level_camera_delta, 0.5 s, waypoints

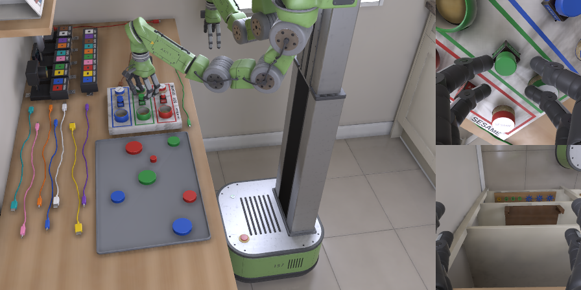R 5 1161 2058, 0 100 0, 17 0 -98, 126, tips 18 -74 147, 18 74 147, -18 74 147, -18 -74 147. L -240 1092 1519, 0 100 0, -80 1 60, 37, tips 18 29 145, 18 -23 144, -18 -27 147, -18 27 147. Base. Camera 1157, 2 66 75, 100 -3 0

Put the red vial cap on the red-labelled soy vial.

R500500500500500500500 L501490499500496500508t500501501i500494502m500498500r500502500 B500500500
